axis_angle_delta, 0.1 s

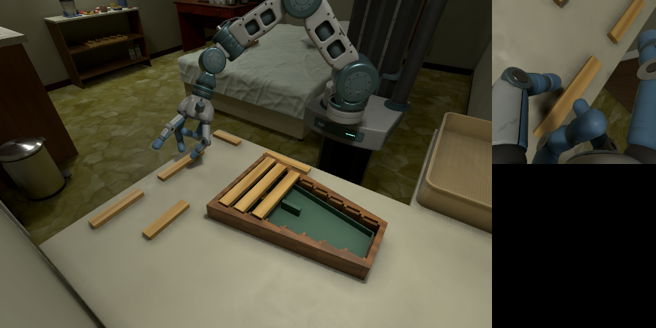R 611 -240 58, 56 3 -83, 5 -100 0, 29, tips 0 -36 157, 107 0 151, 0 11 155, 23 0 98. Base. Camera 973 308 507, -59 -51 -63, -64 76 -1

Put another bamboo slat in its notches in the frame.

position: 0.4 -0.9 -1.7; rotation: 0.14 -0.91 0.40 1.2; gripper: 2.8; thumb: 0.0 0.0 0.0; index: -0.1 0.0 0.0; middle: 0.0 0.0 0.0; ring: 0.0 0.0 0.0
base: 0.0 0.0 0.0
